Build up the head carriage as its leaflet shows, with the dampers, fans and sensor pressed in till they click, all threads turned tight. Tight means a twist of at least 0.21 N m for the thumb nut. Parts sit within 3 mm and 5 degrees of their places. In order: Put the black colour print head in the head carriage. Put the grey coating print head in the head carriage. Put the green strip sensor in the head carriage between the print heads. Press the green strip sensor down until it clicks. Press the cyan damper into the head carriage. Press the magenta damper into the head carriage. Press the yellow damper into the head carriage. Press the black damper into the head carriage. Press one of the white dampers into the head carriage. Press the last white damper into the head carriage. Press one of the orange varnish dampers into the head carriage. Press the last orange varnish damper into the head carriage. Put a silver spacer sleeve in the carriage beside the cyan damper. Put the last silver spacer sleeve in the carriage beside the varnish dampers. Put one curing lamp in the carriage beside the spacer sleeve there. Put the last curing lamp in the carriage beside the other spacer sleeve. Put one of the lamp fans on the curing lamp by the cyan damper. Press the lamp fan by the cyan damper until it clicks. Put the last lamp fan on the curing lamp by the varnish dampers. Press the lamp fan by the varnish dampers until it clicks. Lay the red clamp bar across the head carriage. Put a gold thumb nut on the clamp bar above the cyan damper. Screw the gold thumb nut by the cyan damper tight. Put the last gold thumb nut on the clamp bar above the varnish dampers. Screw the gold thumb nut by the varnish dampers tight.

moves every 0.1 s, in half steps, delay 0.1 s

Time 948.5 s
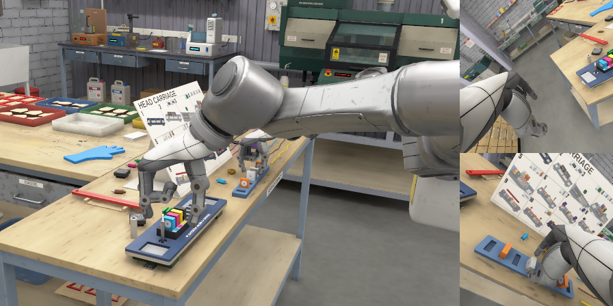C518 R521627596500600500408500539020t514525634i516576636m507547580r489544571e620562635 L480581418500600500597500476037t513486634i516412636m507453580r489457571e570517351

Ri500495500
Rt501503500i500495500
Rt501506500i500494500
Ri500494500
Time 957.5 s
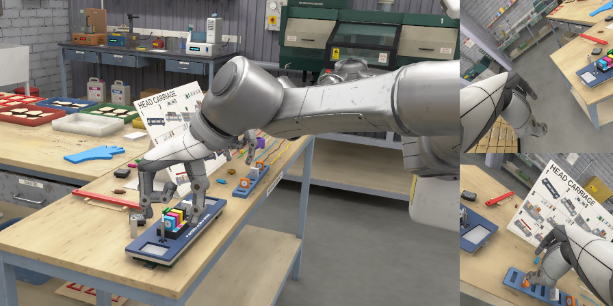C518 R513612581499600500408500539026t514522634i516580635m507547580r489543571e605554630 L480581418500600500597500476037t513486634i516412636m507453580r489457571e571517351

R554528611500498498500e600494537
R551534601e589496527
R540538578e565504517
R526538547
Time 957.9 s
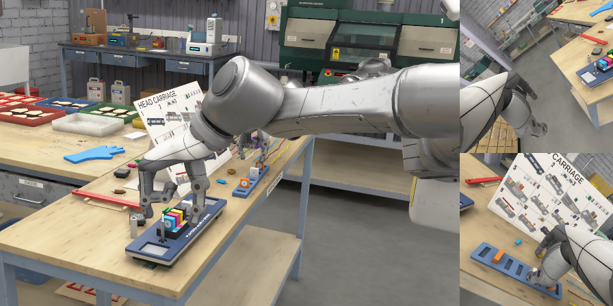C518 R523619602500600500408500538026t514522634i516580635m507547580r489543571e624554636 L480580418500600500597500476037t513486634i516412636m507453580r489457571e571517351

R511530521
R504514506
hold
hold
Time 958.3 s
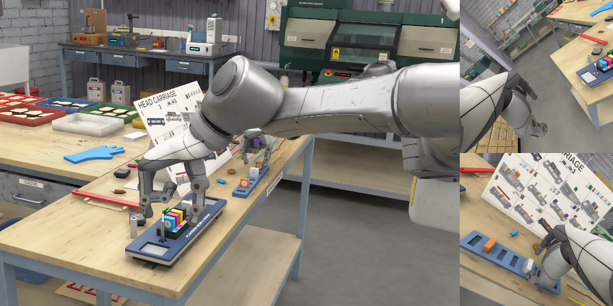C518 R524623605501600500408501539026t514522634i516580635m507547580r489543571e626556637 L480581418500600500597500476037t513486634i516412636m507453580r489457571e571517351

hold
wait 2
R500498498
hold
hold
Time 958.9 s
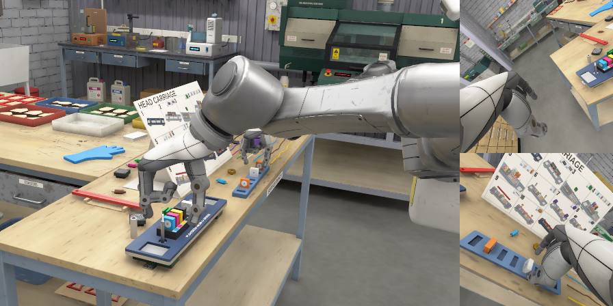C518 R524623604500600500408500539026t514522634i516580635m507547580r489543571e625556637 L480581418500600500597500476037t513486634i516412636m507453580r489457571e571517351

hold
R502510500t501504500i500498501
R504522500t501506500i500496501
R504524500i500496500
R502518500t501505500i500494500
